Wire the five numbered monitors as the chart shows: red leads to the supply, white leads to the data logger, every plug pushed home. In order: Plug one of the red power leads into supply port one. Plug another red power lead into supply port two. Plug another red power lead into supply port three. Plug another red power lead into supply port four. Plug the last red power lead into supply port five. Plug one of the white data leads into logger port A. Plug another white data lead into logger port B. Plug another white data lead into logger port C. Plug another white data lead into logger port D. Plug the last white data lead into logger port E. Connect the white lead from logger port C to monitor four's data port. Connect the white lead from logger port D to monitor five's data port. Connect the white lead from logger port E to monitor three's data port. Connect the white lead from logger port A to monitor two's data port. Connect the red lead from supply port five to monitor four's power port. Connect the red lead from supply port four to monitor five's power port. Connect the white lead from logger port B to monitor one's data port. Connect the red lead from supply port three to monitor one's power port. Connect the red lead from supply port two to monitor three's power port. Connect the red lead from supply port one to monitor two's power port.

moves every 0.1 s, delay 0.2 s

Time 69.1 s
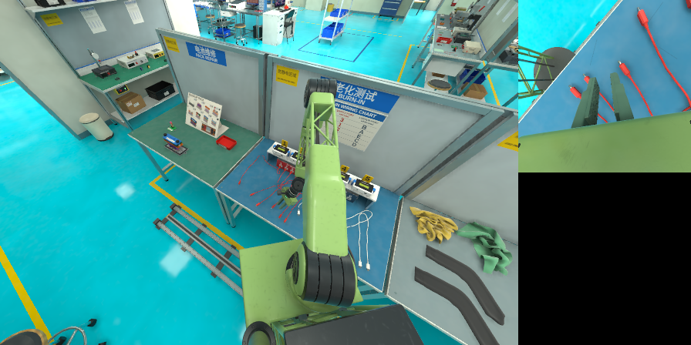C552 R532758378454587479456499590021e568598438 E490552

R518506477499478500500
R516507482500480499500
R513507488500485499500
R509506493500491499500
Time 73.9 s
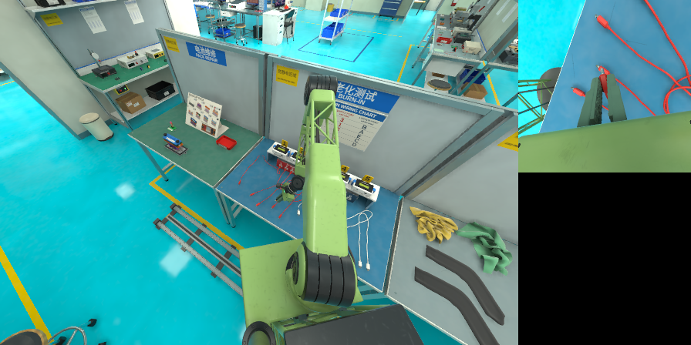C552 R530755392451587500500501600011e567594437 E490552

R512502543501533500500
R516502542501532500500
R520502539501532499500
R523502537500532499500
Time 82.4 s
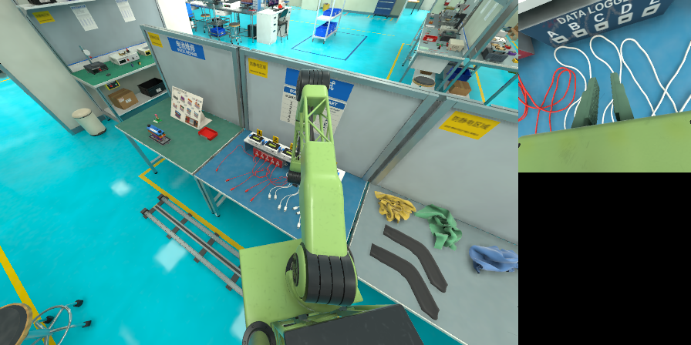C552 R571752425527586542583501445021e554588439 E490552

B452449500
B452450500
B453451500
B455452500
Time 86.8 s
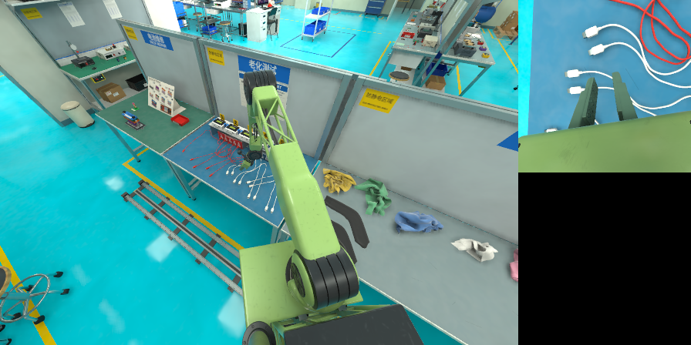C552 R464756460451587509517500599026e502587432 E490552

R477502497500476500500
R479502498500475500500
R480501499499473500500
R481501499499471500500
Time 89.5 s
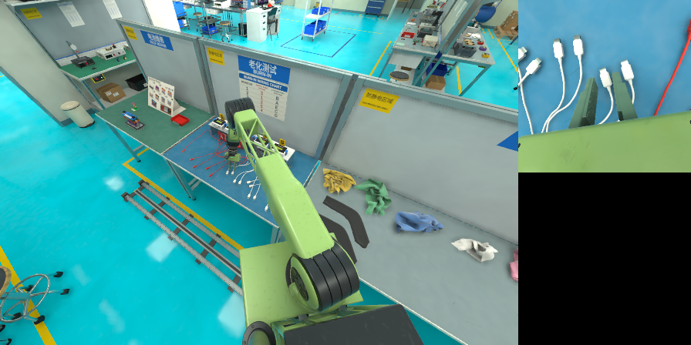C552 R448766460490587451402500521026e479616430 E490552

R500510500
R500508500
R500506500
R500505500
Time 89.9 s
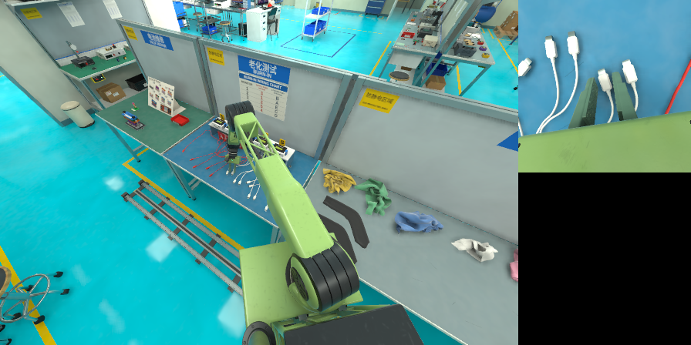C552 R448771459490587451402500521026e479620430 E490552

R500503500
R500502500
hold
R500501500500500500474
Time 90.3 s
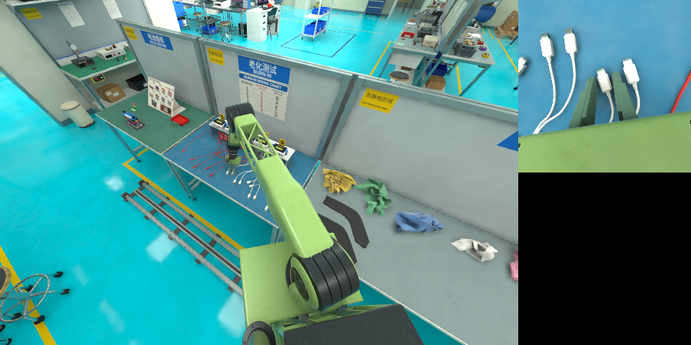C552 R448773459489587451402500521026e479622430 E490552

hold
R500500500
hold
hold
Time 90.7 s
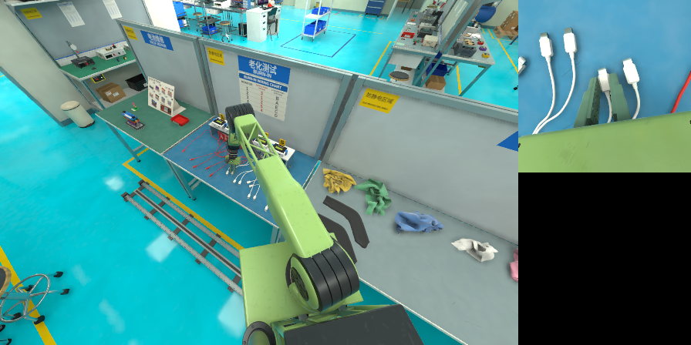C552 R448773459489587451402500521017e479623430 E490552

hold
hold
hold
R500493500
R499485500500501500500
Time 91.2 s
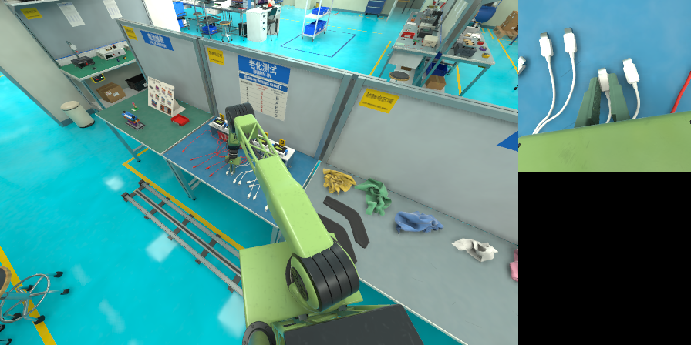C552 R448773459489587451402500521016e479623430 E490552

R494478502500506500500
R488475503500512500500
R480471507499519500500
R475471510499526501500
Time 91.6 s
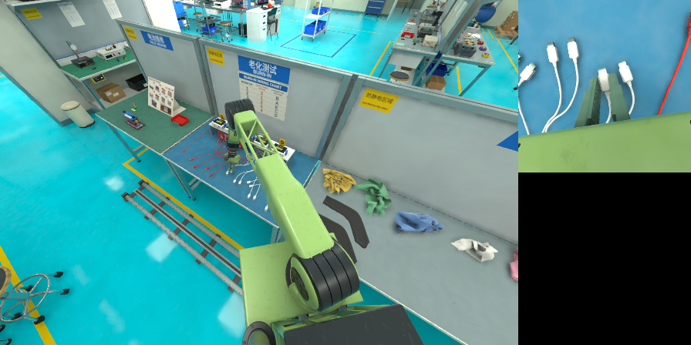C552 R446766460486587452404500528016e479617430 E490552

R474479514498530502500
R475487516497531502500
R477493519498531503500
R480496521498531504500
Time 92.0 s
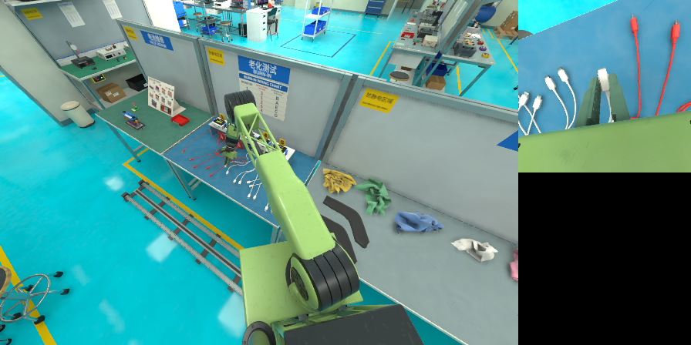C552 R435755465467585459423501563016e480607429 E490552

R484498523498531504500
R488499526498532504500
R492498528499532504500
R496498529500531504500
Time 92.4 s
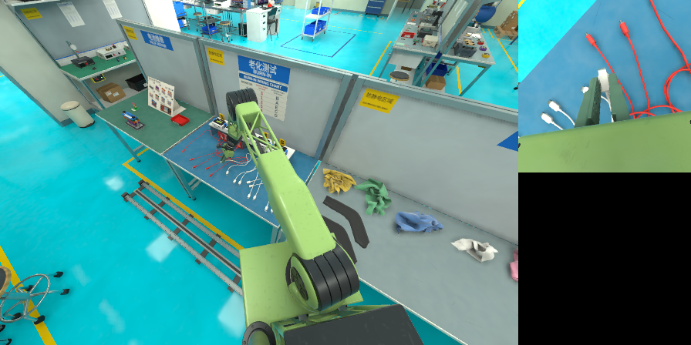C552 R426754474448582477460501592016e482605429 E490552

R499499530501531504500
R502499529501530504500
R506499527501528504500
R509499525501526503500
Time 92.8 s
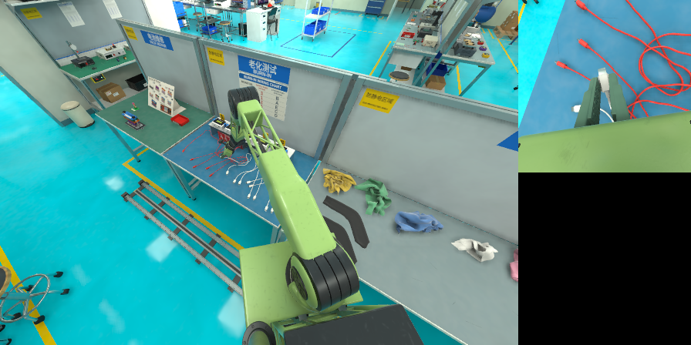C552 R425752487438578504507500600016e484603430 E490552

R511499523501525502500
R513500520501524501500
R514500519502522501500
R515501517501521501500
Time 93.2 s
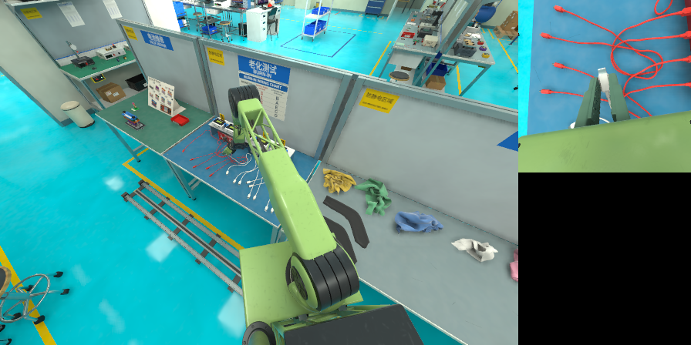C552 R429752498441576528545501590016e485602430 E490552

R517501516501521500500
R518501514501521500500
R519502512501521499500
R520503511500520499500
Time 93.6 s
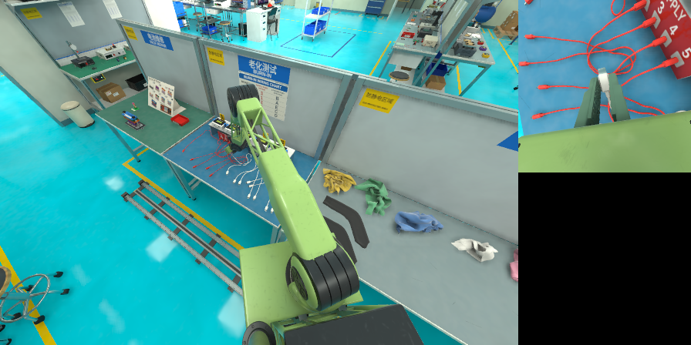C552 R436752505452574547571501571016e484600429 E490552

R521503510500520499500
R522503508500520499500
R522504505499520499500
R523504504498519498500
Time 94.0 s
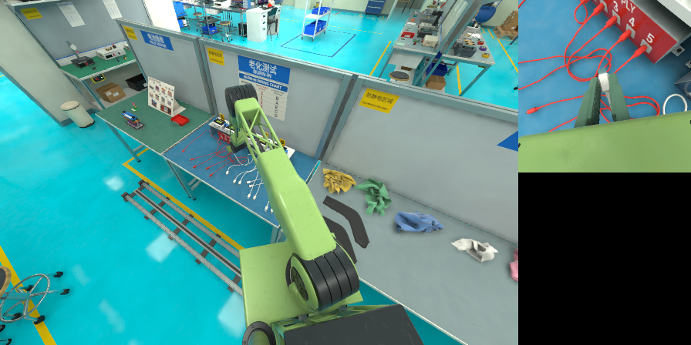C552 R444752510469575559589501546016e482600428 E490552

R523505503497519498500
R522505501497518499500
R520507498496517499500
R520507497495517499500
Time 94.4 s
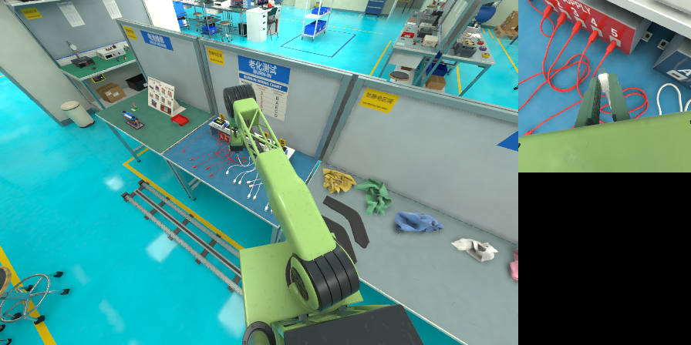C552 R454754511488577563598501518016e480600428 E490552

R520506497495517499500
R520506495495516500500
R519507494495516500500
R520507494495517500500
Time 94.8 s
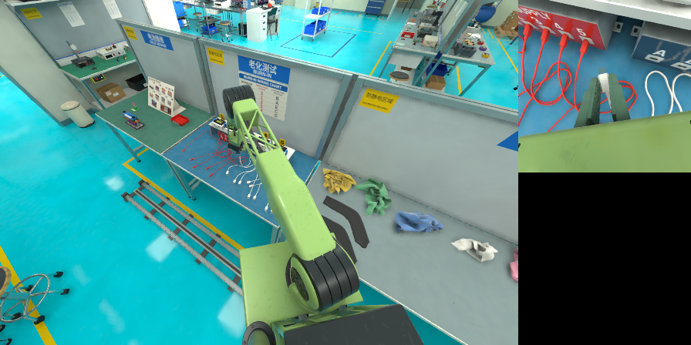C552 R463757510504581558600501493016e479601428 E490552

R522510493495519501500
R525512494496521501500
R525515497497520501500
R524517500498517500500
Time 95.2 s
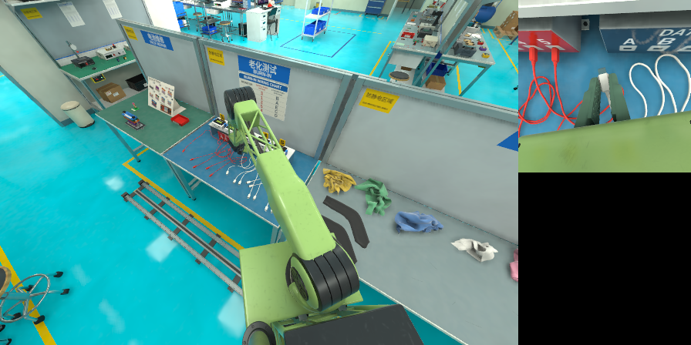C552 R473761507517585549594501466016e480603428 E490552

R519514504499512500500
R512506506500506500500
R506501505500502500500
R502501502
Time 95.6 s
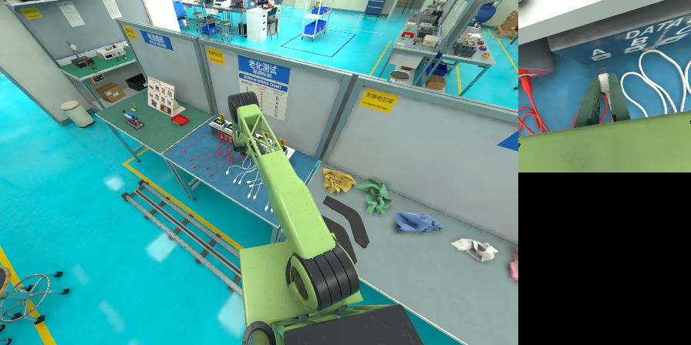C552 R482767508527587542584500446016e483609430 E490552

R500501501
hold
hold
hold
hold
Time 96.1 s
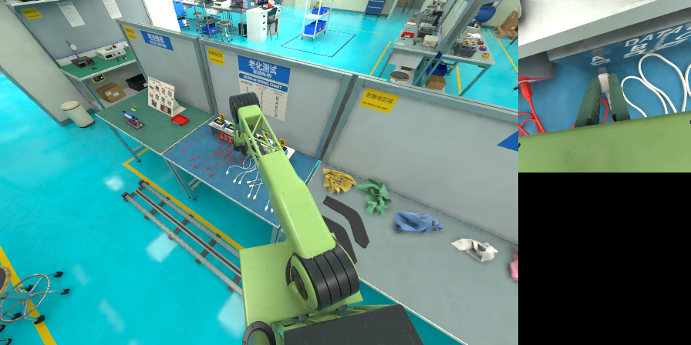C552 R483767509527587542583500445016e484611431 E490552

hold
R501500501
R502501502
R503501503501500500500
R503500504
R503500505
R503500505
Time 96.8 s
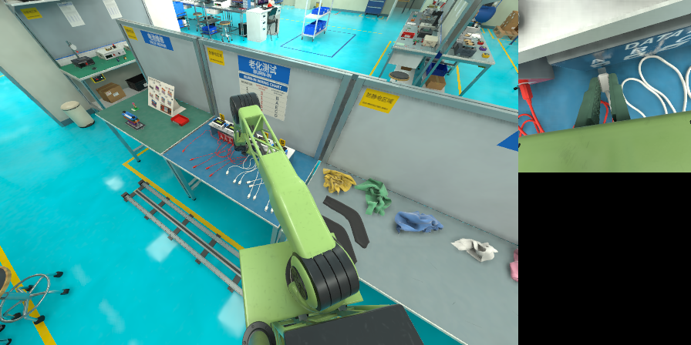C552 R484767510527586542583500445016e485611431 E490552

R503500505
R504500505
R504500506
R505500508
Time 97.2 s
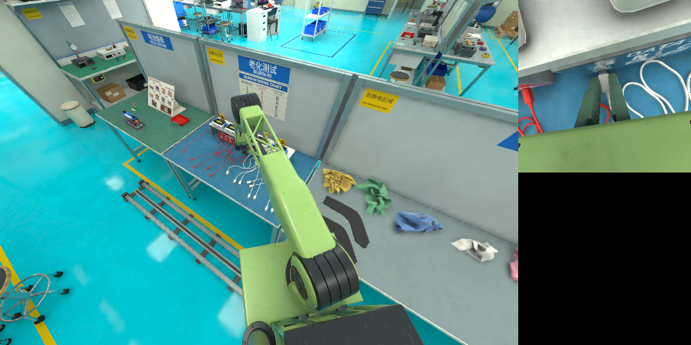C552 R485767512527586542583500445016e486612432 E490552

R505500508
R505500507
R503500506
hold
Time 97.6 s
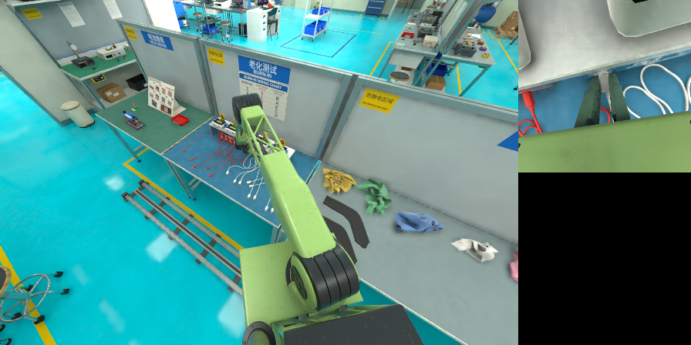C552 R486767513527587542583500445016e487612432 E490552

R503500505501500499500
R502500503
R501500502
hold
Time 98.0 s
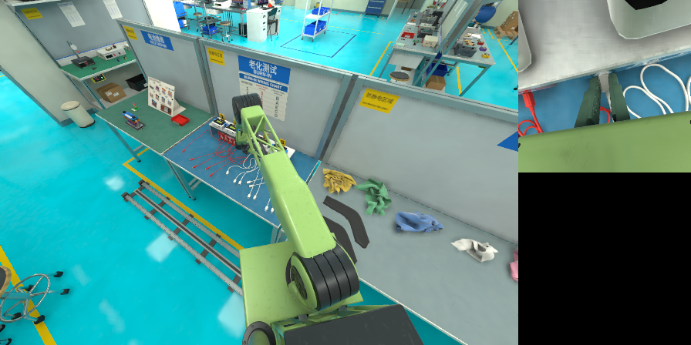C552 R486767513527587541583500445016e487612433 E490552

R501500501
hold
hold
R502500501500500500510
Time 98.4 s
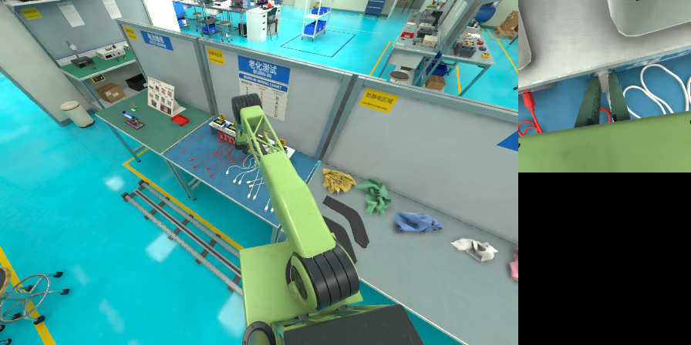C552 R485767513528586542583500445016e487612432 E490552

hold
R501500501
hold
R499497499
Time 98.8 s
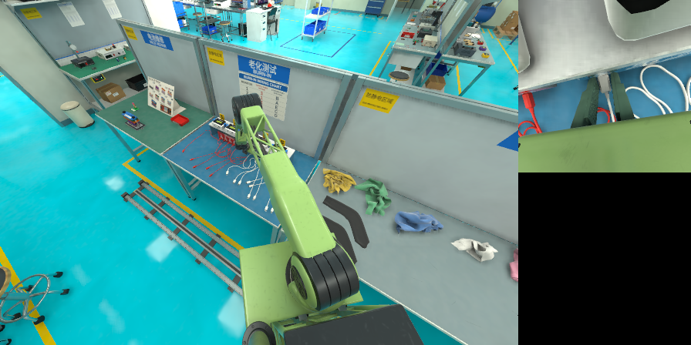C552 R486767513528587542583500445025e487612432 E490552

R497492496
R491486491500497500500
R482482486500493500500
R474481485500488500500
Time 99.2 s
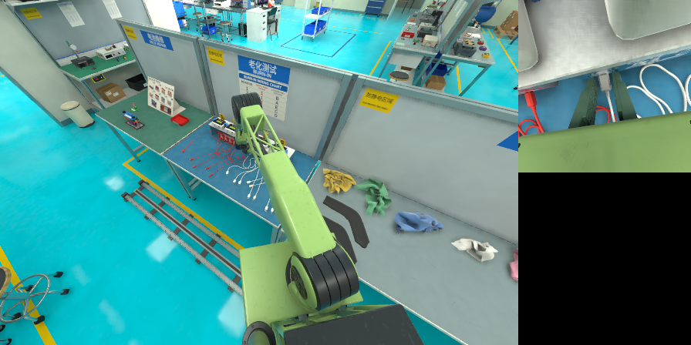C552 R485766512528586542583500445026e486610432 E490552

R469482485500483500500
R470486488501481499500
R476491495502481499500
R480497499502482500500
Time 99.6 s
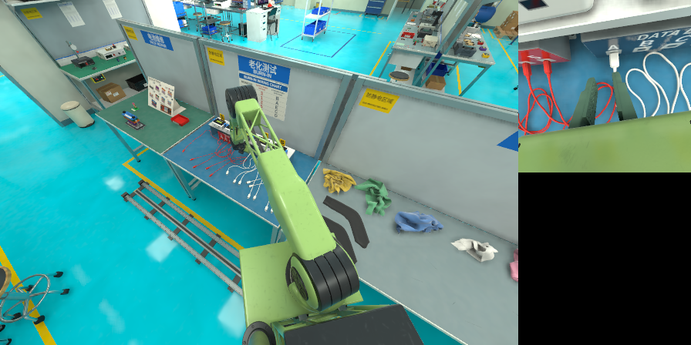C552 R474758506520586547592500461026e481600428 E490552

R483498501502482500500
R484498500502483500500
R484498500503484500500
R485499501503484501500
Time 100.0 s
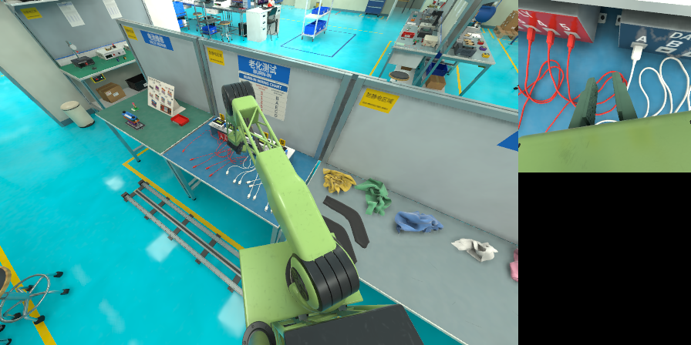C552 R465755505506584553599500489026e479596426 E490552

R485499499502484501500
R485499496502483500500
R484499495501483500500
R485500494501483501500
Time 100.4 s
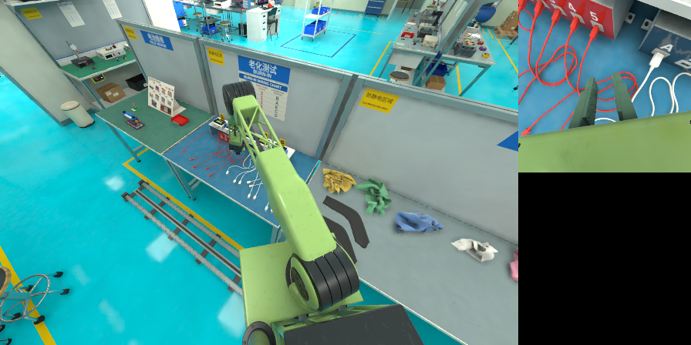C552 R458754505493582556599500513026e480596427 E490552

R485500493501482501500
R485500490501481501500
R485500489500481501500
R485501487500480501500
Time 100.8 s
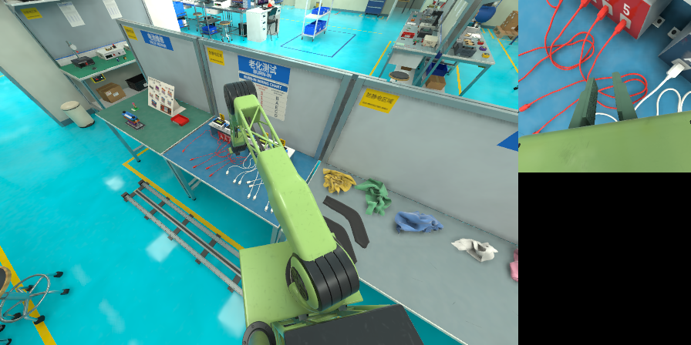C552 R451754502478581554592500539026e481596427 E490552

R486501485500479500500
R487501483500479500500
R487501481500478500500
R488502478499476500500
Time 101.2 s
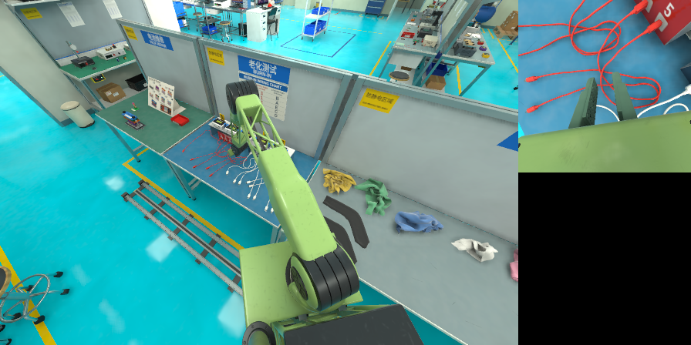C552 R444754496462581545576500565026e483596428 E490552

R489502476499475500500
R491501473499474500500
R494502470499472499500
R497502467499471499500
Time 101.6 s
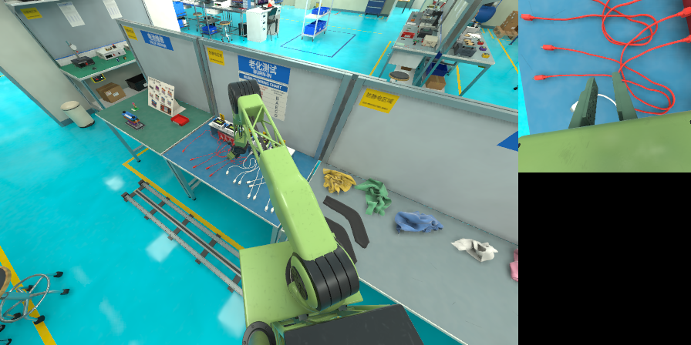C552 R439755487449581529549500587026e486596429 E490552

R500502466499470499500
R505502465500469498500
R509503465500469498500
R512502465500469498500
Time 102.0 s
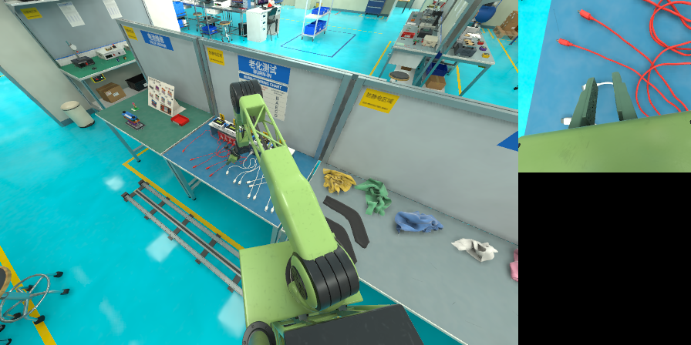C552 R437756472444583504507500600026e487596430 E490552

R516502466500469498500
R520502468500469498500
R522503471500469498500
R524503474500471499500
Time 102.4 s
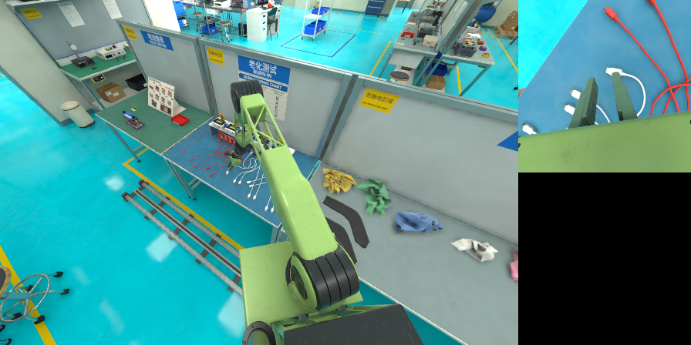C552 R443757457451585480461499592026e488596430 E490552

R524503477501473499500
R524504482501475499500
R522505485501476499500
R520507488500479499500
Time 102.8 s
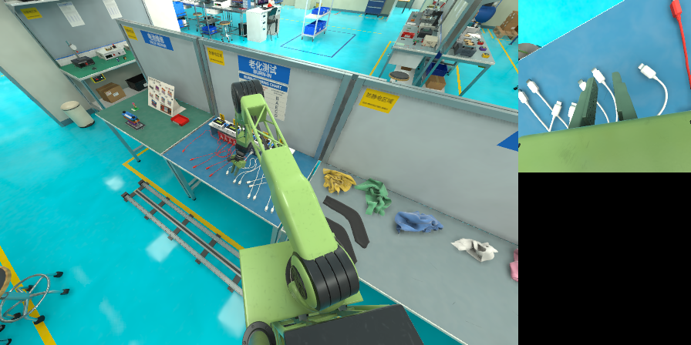C552 R453758445466586462425500566026e488596430 E490552

R517507492500483499500
R511505495500489500500
R506503497500494500500
R503502499500497500500
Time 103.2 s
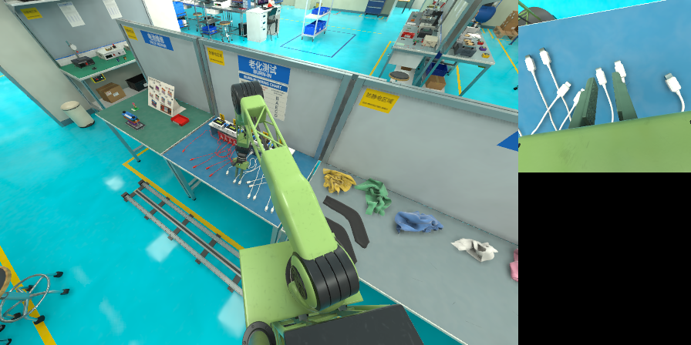C552 R462761440480587454408500540026e488598430 E490552

R501501500500498500500
hold
R500500499
hold
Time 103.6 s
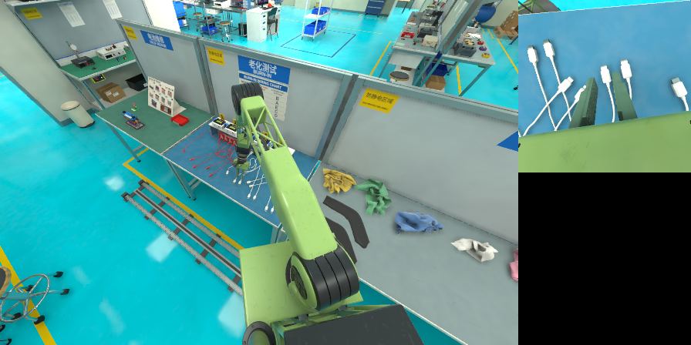C552 R464762439483587453406500534026e488599430 E490552

hold
hold
R499504498
R499509496
R499513494500499500500
